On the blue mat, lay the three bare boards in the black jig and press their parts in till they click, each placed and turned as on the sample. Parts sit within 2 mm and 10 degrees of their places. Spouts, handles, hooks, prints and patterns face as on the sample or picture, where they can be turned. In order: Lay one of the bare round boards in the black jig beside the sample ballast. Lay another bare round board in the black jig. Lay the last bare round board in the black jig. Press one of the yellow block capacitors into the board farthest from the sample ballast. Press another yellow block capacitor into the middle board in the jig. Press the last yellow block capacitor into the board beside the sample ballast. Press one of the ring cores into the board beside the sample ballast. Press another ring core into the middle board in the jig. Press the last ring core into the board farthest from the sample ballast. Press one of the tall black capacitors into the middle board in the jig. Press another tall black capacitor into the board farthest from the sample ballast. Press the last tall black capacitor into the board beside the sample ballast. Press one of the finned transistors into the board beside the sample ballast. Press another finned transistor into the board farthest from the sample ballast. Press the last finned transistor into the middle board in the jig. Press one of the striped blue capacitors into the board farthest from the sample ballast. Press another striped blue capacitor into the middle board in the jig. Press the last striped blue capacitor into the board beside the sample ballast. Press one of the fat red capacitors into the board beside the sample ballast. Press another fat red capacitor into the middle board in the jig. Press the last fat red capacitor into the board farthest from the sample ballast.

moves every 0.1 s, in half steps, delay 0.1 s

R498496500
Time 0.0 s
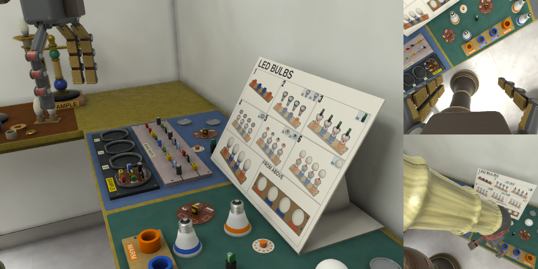C523 R440545405500600500488500401132e375397431

B503499500
B509498500
B518496500
B526494500
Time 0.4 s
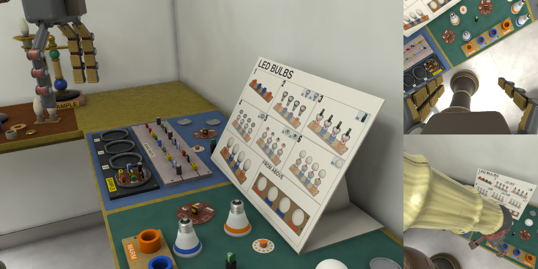C523 R441544404500600500488500401132e377397431

B532493500
R500500498 B534493500
B533493499
B529493499
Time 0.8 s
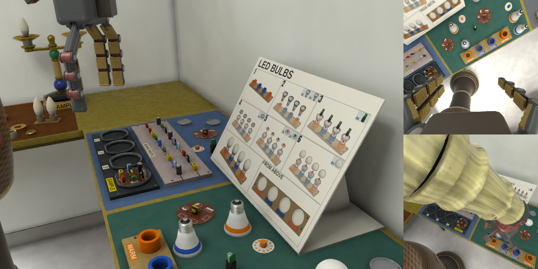C523 R455545400499600500488500401132e389397427

B522495500
B513497500
hold
hold
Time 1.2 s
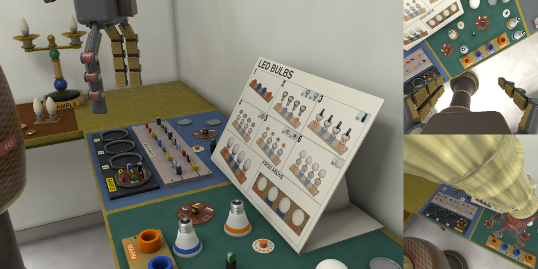C523 R461545397499600500488500401132e396396424

hold
hold
hold
hold
